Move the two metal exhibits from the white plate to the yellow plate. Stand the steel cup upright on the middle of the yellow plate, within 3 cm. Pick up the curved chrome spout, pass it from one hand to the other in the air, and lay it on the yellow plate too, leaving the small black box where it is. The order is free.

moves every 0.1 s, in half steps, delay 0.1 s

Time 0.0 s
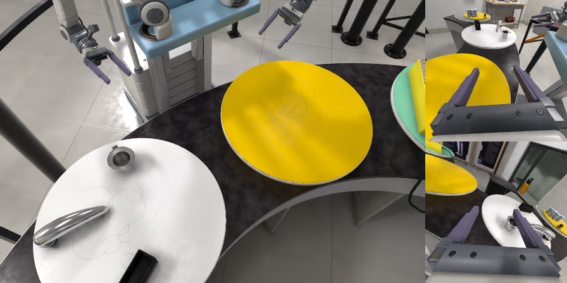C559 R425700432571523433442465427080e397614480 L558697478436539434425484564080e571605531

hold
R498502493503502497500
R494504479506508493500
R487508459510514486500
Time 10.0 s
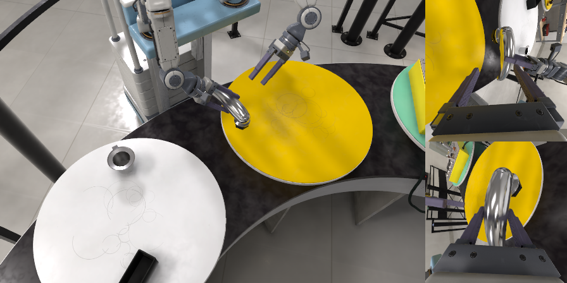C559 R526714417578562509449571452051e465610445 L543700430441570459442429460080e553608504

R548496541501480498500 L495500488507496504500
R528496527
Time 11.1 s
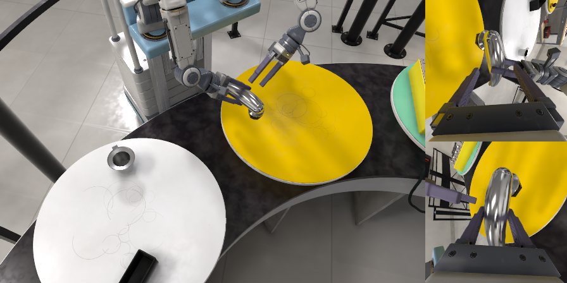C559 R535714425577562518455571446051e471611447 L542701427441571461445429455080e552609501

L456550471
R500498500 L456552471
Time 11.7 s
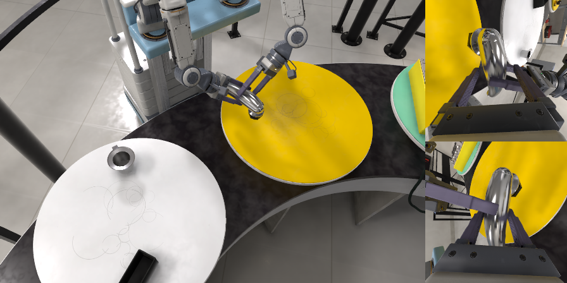C559 R535714425577561518456571446051e472611447 L533711421441571461445429455080e550614494

L492508493
L495504496
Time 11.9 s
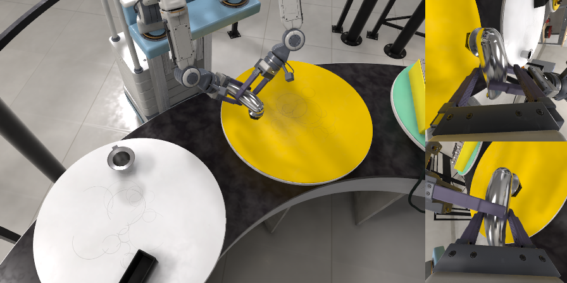C559 R535714425577561518456572446051e471611447 L532713421441571461445430455080e550615493

hold
hold
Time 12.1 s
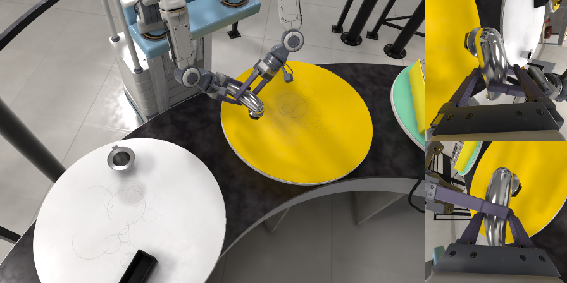C559 R535714425577561518456572446051e471611447 L531713420441571461445429455080e550616492

L499500502500500500460
L500500500500500500460
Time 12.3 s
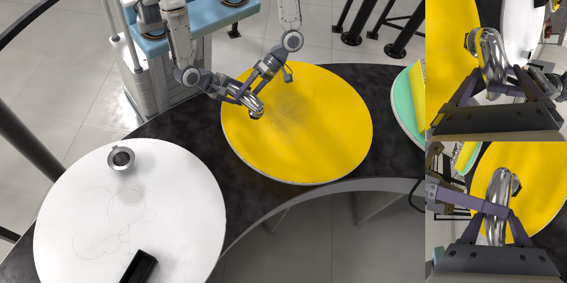C559 R535714425577561518456572446051e471611447 L531714420441571461445429455080e550616492

L502500501500500500460
L498496499499500502460
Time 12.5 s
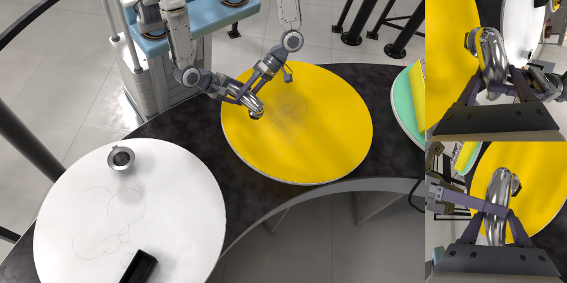C559 R535713425577561518456572446051e471611447 L531714420441571461445430455051e550616492

L500498500500500500490
L498498499500500500490
L498496499500500500490
hold
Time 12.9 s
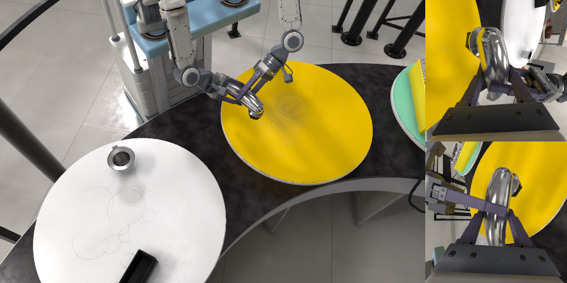C559 R535713425577561518456572446051e471611447 L531714420441571461445430455052e550616492

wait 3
R501502502499500502529
hold
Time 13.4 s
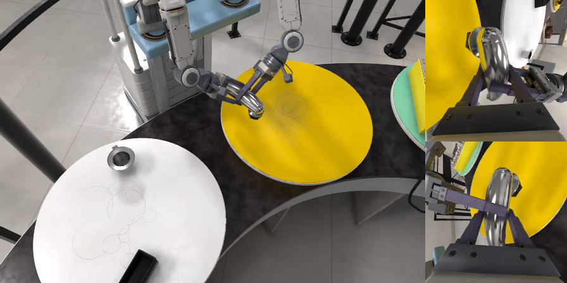C559 R535713425577561518456572446051e471611447 L531714420441571461445430455052e550616492

L500498500
R500500500500500500500
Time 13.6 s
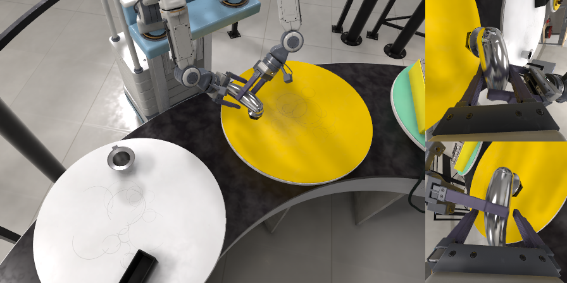C559 R535714425577561518456572446080e471611447 L531714420441571461445430455052e550616492

R490494497
R477482493
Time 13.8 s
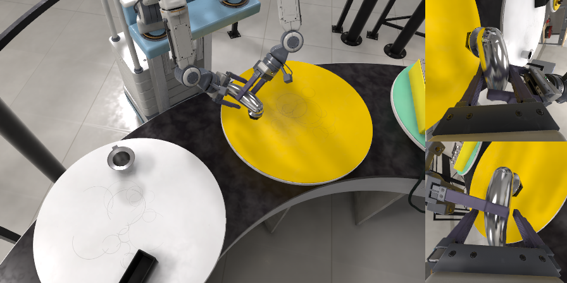C559 R535713425577561518456571446080e471611447 L531714420441571461445430455052e550616492

R452468486 L511500497500496500500
R425456478496502501500 L528504491500490500500
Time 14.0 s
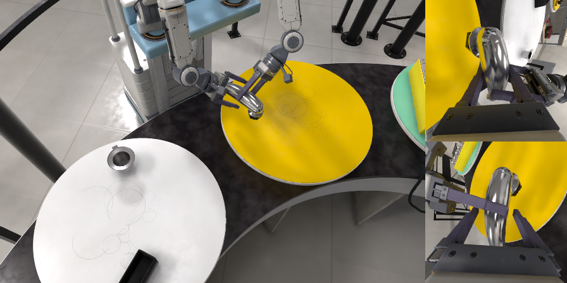C559 R533712424577561518456572446080e471610447 L531714420441571461445430455052e550616492

R400462465489508503500 L556510481499480502500
R382482455482512505500 L581516472499470502500
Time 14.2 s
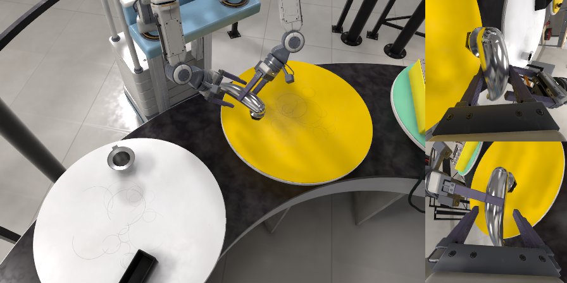C559 R526709422577562517455571445080e467608449 L533714419442571459446430453052e550616492

R374506447475516507500 L604522464499462502500
R371524444471518508500 L620526460500456500500
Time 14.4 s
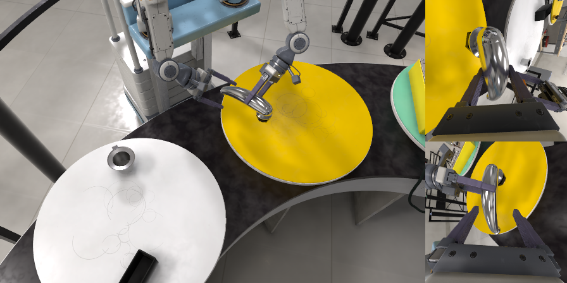C559 R517707418577563510452567444080e461605451 L540716417445570454451429449052e553617492

R369534443466520509500 L627528458500452500500
R368538445464522508500 L631526459498452499500
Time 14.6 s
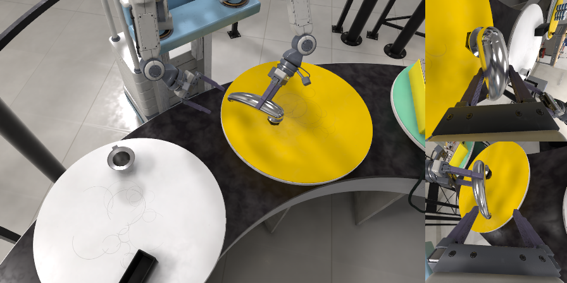C559 R503710412575566498447559440080e453605451 L553719412453570446460429442052e558621491

R368540447464522508500 L631526459498452499500
R366540451464522508500 L633528460500452500500
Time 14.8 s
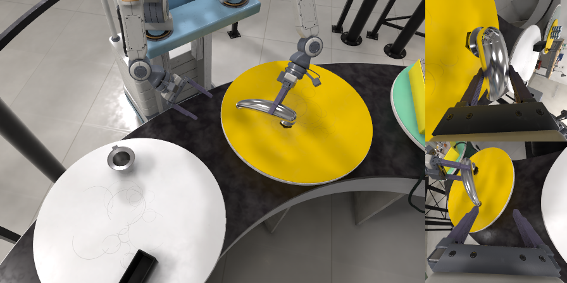C559 R495712409574566489443554438080e451605451 L561721410459570442466429438052e560622491

R366540453464524510500 L630530461500452500500
R364538458466524511500 L626532462500452500500
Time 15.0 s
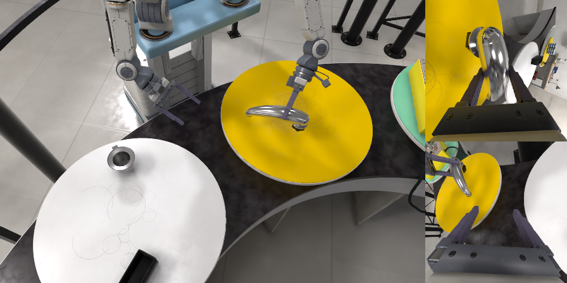C559 R484715405571566478438546437080e445606450 L571723406467570437475429434052e564625490

R364538460464524510500 L618536466500456500500
R363538464464522510500 L610540467500460500500
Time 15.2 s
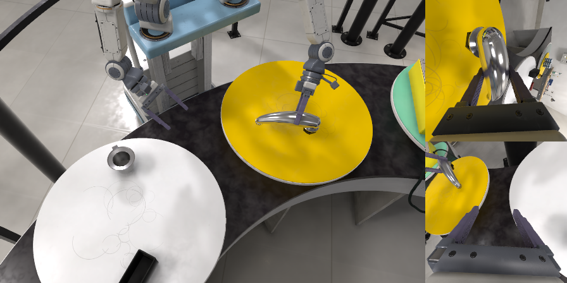C559 R473719402568566466432538437080e439608448 L582726403476570433484429431052e567629489

R361536468464522510500 L594546471500466500500
R360536472464522510500 L573550478499472498500
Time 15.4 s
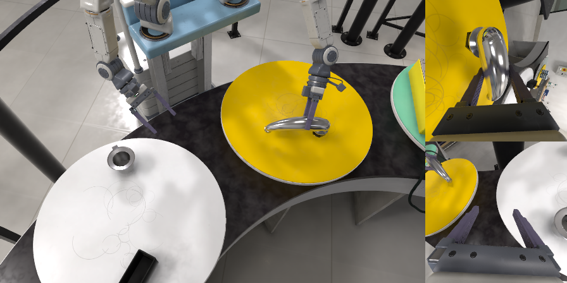C559 R462722399564563456427530438080e431610447 L591730400483570431492429430052e570633488

R359534476464524508500 L550548485499480498500
R359538478464524508500 L527542493
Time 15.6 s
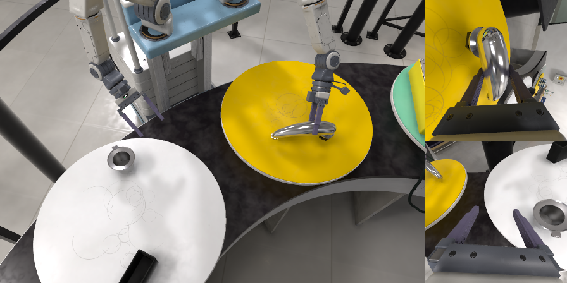C559 R447725396558559443422520441080e419616446 L598735398490570429498429430052e572640486

R362542474464524508500 L511530497500496500500
R368552468466522511500 L504520499
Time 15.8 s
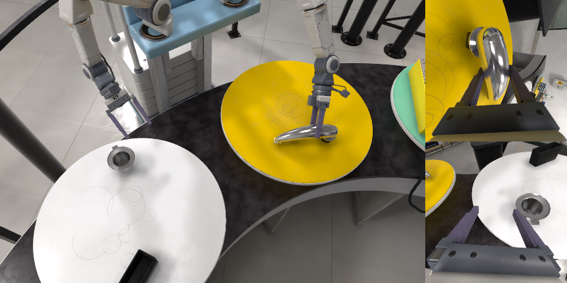C559 R438728395554555436418514444080e415619446 L599738398492570429499429430052e573641485

R393562458470520510500 L500510500
R434568449477514508500
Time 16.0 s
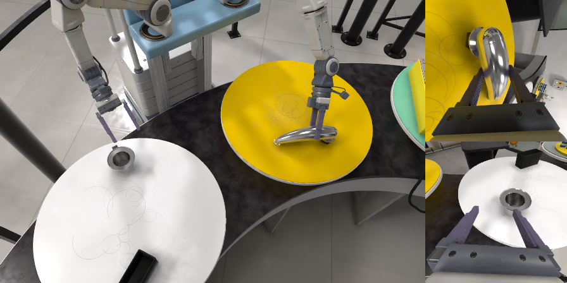C559 R428732392548550428415506448080e406626446 L599740398492570429500429429052e573643485

R471562450484510504500 L499500502500500500528
R498550458
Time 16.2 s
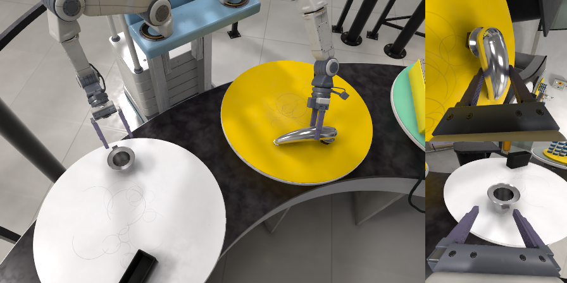C559 R422738388544546423413501451080e400634444 L599740398491570429500429430052e574644485

R506532471 L500492506
R508518481 L501480517
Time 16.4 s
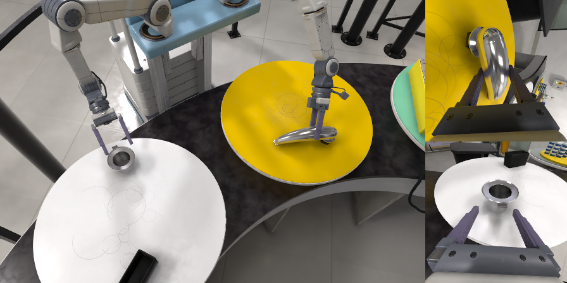C559 R422742384543544421412500452080e400640441 L599740398491570429500429430052e574643485

R505508491 L504462535
R503504497 L506442552
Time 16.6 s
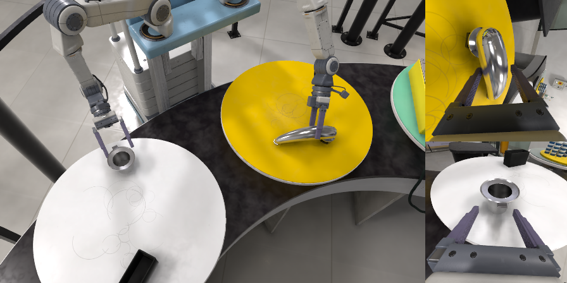C559 R423743383543544421412500452080e400642439 L599738399492570429500429430079e574642485

L514434567
L525426578
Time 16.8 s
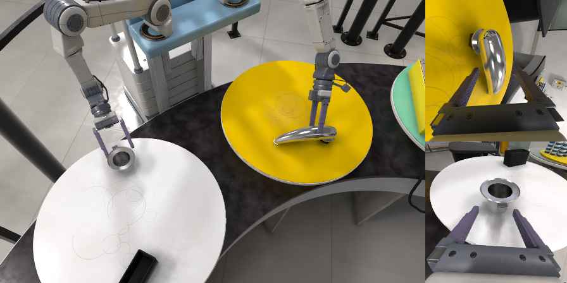C559 R423744383543544421412500453080e400643438 L600734403492570429500429430080e574638488

L542428583
L557434583
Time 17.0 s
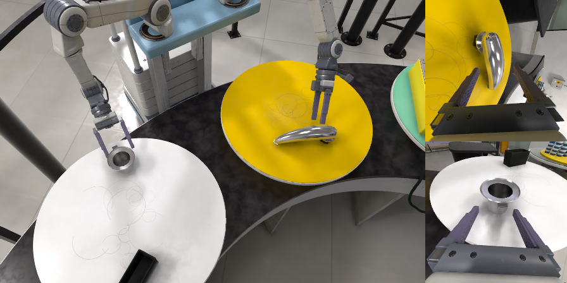C559 R423744382543544421412500453080e400643438 L602727410492570429500429430080e574632492

L566442580
L567450576
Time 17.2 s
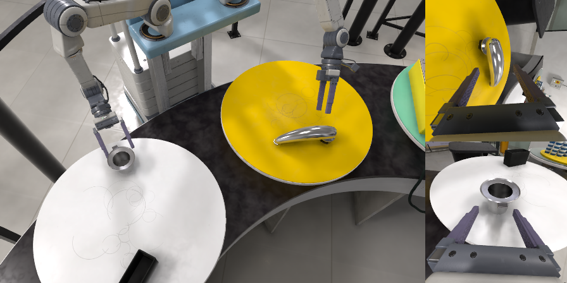C559 R423744382543544421412500453080e400643438 L608721418492570429500429430080e576625500

L561458564
L548468549
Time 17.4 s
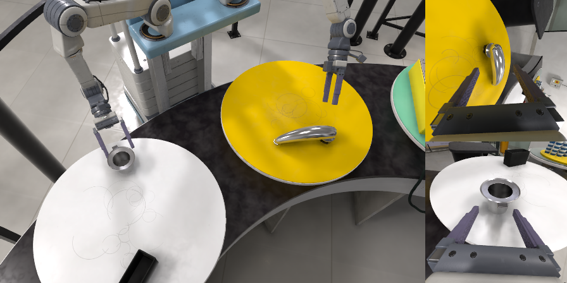C559 R423744382543544421412500453080e400643438 L613718423492570429500429430080e577624503

L532480532
L518488518
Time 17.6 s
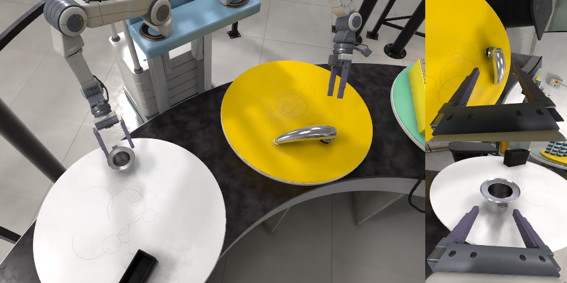C559 R423744383543544421412500453080e400643438 L617715427492570429500429429080e578623506

hold
hold
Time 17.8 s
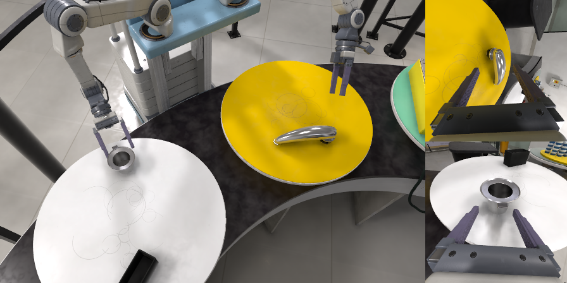C559 R423744383543544421412500453080e400643438 L618714428491570429500429430080e579622507

hold
R505506483
R510512465
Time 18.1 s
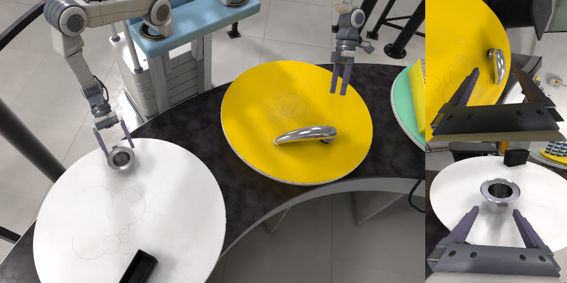C559 R423744382543544421412500453080e401643438 L618714428491570429500429429080e579622507

R520518445
R526520439
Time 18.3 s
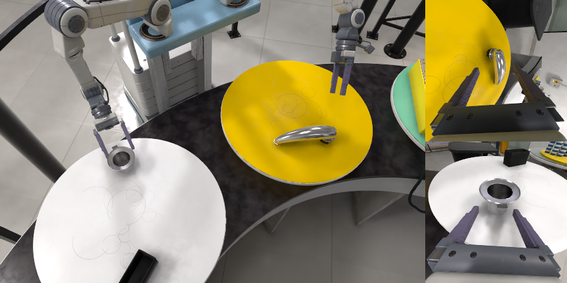C559 R423744380543544421412500452080e401643437 L618714428492570429500429429080e579622507

R524518445
R521514458
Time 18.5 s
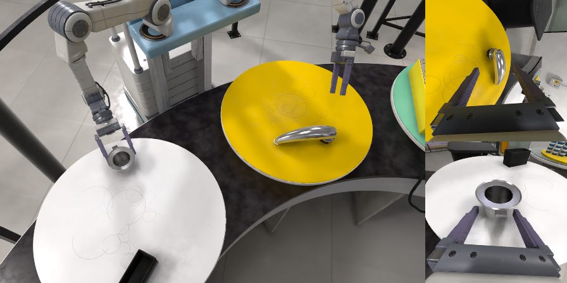C559 R426746374543544421412500452080e406646432 L618714428492570429500429429080e579622507

R512510474
R508506486
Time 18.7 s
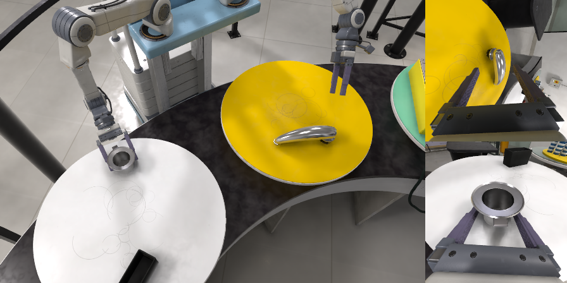C559 R427747371543544421412500452080e407647431 L618714428492570429500429429080e579622507

hold
hold
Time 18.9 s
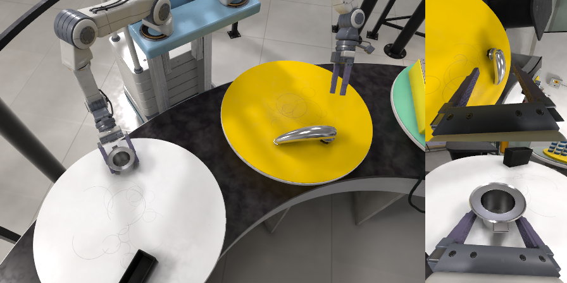C559 R428748370543544421412500452080e408648430 L618714428492570429500429429080e579622507

hold
R500498500500500500460
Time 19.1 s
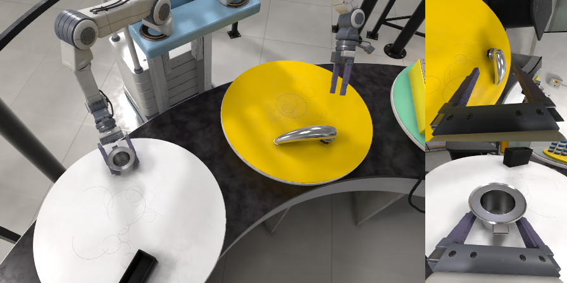C559 R428748369543544421412500453080e408648430 L618714428492570429500429429080e579622507

R500498500500500500460
R500498500500500500460
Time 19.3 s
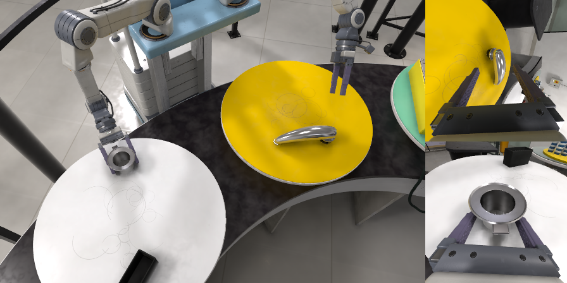C559 R428748369543544421412500453063e408648430 L618714428492570429500429429080e579622507

R500500500500500500490
R500496500500500500490
R504476501500500500490
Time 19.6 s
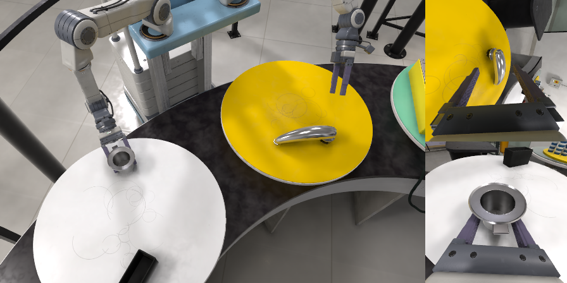C559 R428748369543544421412500453059e408648430 L618714428492570429500429429080e579622507

R510452503
R512436503
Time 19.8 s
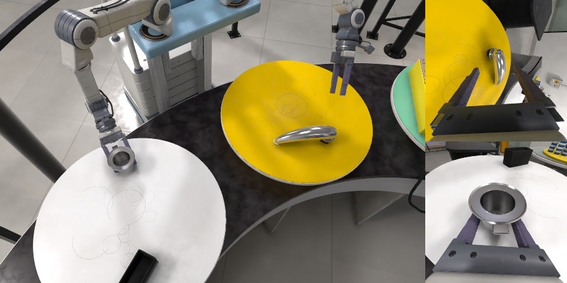C559 R428748369543544421412500453059e408647430 L618714428492570429500429429080e579622507

R513434506
R509448505
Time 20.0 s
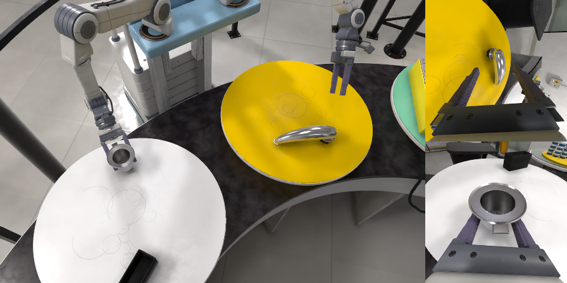C559 R429742370542544421412500453059e410642431 L618714428492570429500429429080e579622507

R505464504
R504482501
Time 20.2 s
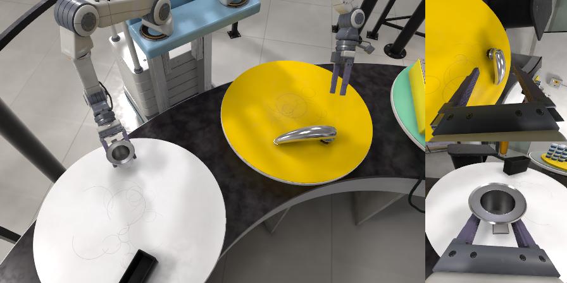C559 R430737370542544421412500453059e411637433 L618714428492570429500429429080e579622507

hold
hold
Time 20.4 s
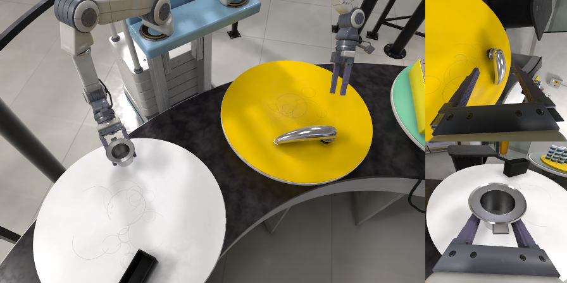C559 R431735370543544421412500453059e412635434 L618714428492570429500429429080e579622507

hold
R519500508500496500500
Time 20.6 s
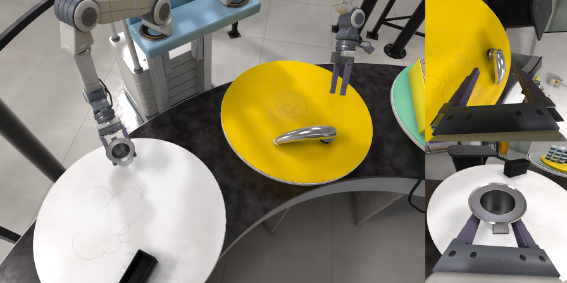C559 R431735370543544421412500453059e412635434 L618714428492570429500429429080e579622507

R541500516500492500500
R577500529500486500500
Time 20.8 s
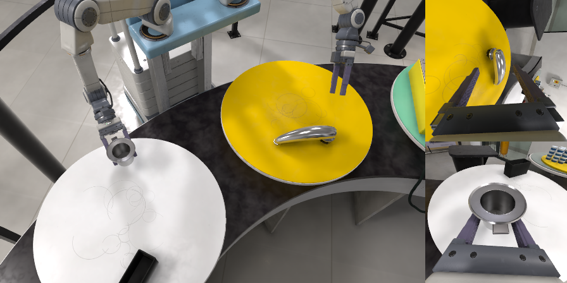C559 R433735371544544422413500451059e413635433 L618714428492570429500429429080e579622507

R603500538500482500500
R624502547500478500500
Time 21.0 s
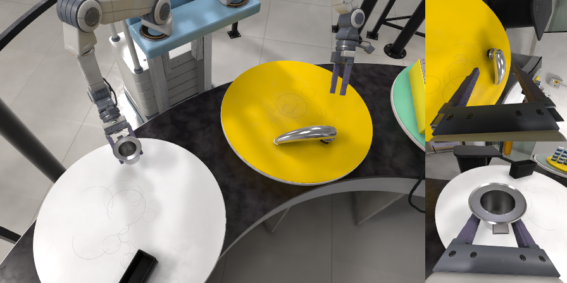C559 R438735373546544423414500448059e414635433 L618714428492570429500429429080e579622507

R633502551500476500500
R637502552500474500500
